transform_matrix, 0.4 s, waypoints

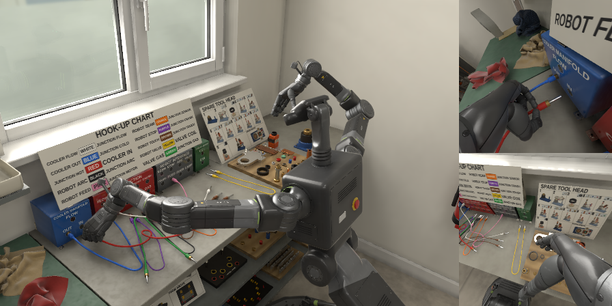R 396 -280 332, -27 55 -79, 94 -3 -34, 96, tips 15 -12 123, 21 106 124, 4 106 125, -13 107 122, -28 104 102. L 630 560 26, 24 0 -97, 1 -100 0, 0, tips 18 -37 107, 19 -53 109, 7 -45 62, -10 -44 56, -22 -42 51. Base. Camera -436 1108 974, 56 -68 -47, -77 -64 2
right matrix: 0.211 0.939 -0.271 0.396 0.834 -0.028 0.551 -0.280 0.510 -0.342 -0.789 0.332; gripper: 0.096; thumb: 0.015 -0.012 0.123; index: 0.021 0.106 0.124; middle: 0.004 0.106 0.125; ring: -0.013 0.107 0.122; little: -0.028 0.104 0.102
left matrix: 0.970 0.015 0.241 0.630 0.015 -1.000 0.002 0.560 0.241 0.001 -0.971 0.026; gripper: 0.000; thumb: 0.018 -0.037 0.107; index: 0.019 -0.053 0.109; middle: 0.007 -0.045 0.062; ring: -0.010 -0.044 0.056; little: -0.022 -0.042 0.051
base: 0.000 0.000 0.000

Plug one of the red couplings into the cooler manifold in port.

left matrix: 0.971 0.006 0.240 0.632 0.006 -1.000 0.000 0.559 0.240 0.001 -0.971 0.026; thumb: 0.020 -0.051 0.098; index: 0.022 -0.039 0.100
